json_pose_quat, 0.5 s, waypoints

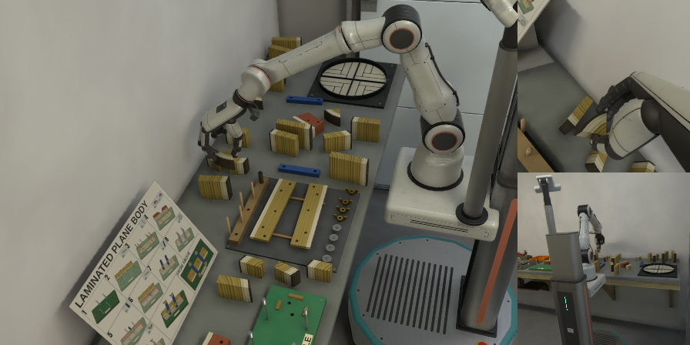R 699 174 1008, 0 2 -100, 95 32 1, 40, tips 21 34 176, 34 98 179, 8 93 177, -14 61 79, -31 60 73. Base. Camera 52 1382 2164, 30 -67 -68, -94 -32 -9
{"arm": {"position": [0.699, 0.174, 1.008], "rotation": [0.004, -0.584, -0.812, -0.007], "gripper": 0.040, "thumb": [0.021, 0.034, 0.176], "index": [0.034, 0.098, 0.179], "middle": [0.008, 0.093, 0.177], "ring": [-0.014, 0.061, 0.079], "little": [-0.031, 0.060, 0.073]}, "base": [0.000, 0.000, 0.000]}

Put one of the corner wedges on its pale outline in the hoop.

{"arm": {"position": [0.670, -0.023, 1.001], "rotation": [0.000, -0.787, -0.617, 0.000], "gripper": 0.026, "thumb": [0.022, 0.045, 0.174], "index": [0.033, 0.089, 0.177], "middle": [0.008, 0.091, 0.177], "ring": [-0.014, 0.062, 0.079]}}
